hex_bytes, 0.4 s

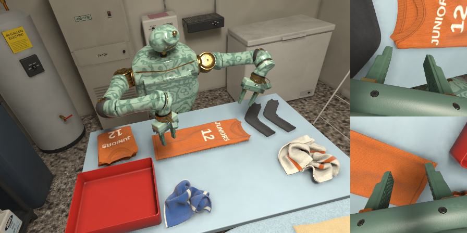R -111 658 718, 1 100 0, -71 1 -71, 50. L 280 651 935, -40 91 -12, -91 -41 -6, 50. Base. Camera 1584, -7 60 80, 99 12 0

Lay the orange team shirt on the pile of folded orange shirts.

8008008008008008008B4898B5898677971586C8C1800800800
